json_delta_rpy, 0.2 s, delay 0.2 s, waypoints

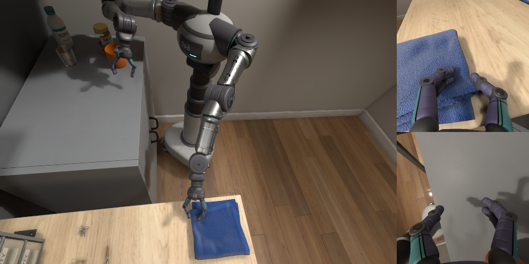R 341 -144 969, 43 20 -88, 54 -84 7, 53, tips 0 -33 96, 8 31 97, -8 32 97. L 546 385 826, 66 49 -58, 48 -86 -19, 21, tips 0 16 96, 8 -16 97, -8 -16 97. Camera 676 415 1480, -50 -28 -82, -61 79 10

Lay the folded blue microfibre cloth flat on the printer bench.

{"right": {"position": {"x": -0.1, "y": 0.7, "z": 0.2}, "rotation": {"roll": 0.2, "pitch": 0.5, "yaw": -0.7}, "grip": 0.65, "thumb": {"thumb_x": 0.0, "thumb_y": -0.8, "thumb_z": 0.0}, "index": {"index_x": 0.0, "index_y": 0.2, "index_z": 0.0}, "middle": {"middle_x": 0.0, "middle_y": -0.2, "middle_z": 0.4}}, "left": {"position": {"x": -2.7, "y": 4.6, "z": -0.4}, "rotation": {"roll": -0.1, "pitch": 0.1, "yaw": -0.1}, "grip": 0.10, "thumb": {"thumb_x": 0.0, "thumb_y": -6.4, "thumb_z": 0.0}, "index": {"index_x": 0.0, "index_y": 6.1, "index_z": 0.0}, "middle": {"middle_x": 0.0, "middle_y": 7.5, "middle_z": 0.1}}}
